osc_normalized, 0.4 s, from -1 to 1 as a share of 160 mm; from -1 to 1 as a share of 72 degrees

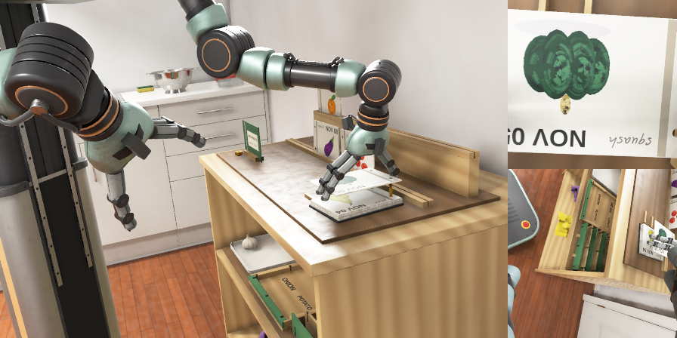R 299 -101 210, -11 71 -70, 35 69 64, 126, tips 0 -75 146, 12 74 147, -12 74 147. L 460 329 59, -25 20 -95, 65 76 -1, 126, tips 0 89 136, 12 -87 138, -12 -88 138. Base. Camera 711 -587 390, -46 84 -28, 89 45 -10

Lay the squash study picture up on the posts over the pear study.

[0.000, 0.000, 0.000, 0.000, 0.000, 0.000, -1.00, 0.000, 0.000, 0.000, 0.000, 0.000, 0.000, 0.000, 0.000, 0.000, 0.003, -0.009, -0.024, -0.012, -0.012, 0.004, -1.00, 0.000, 0.000, 0.000, 0.000, 0.000, 0.000, 0.000, 0.000, 0.000, 0.000, 0.000, 0.000]
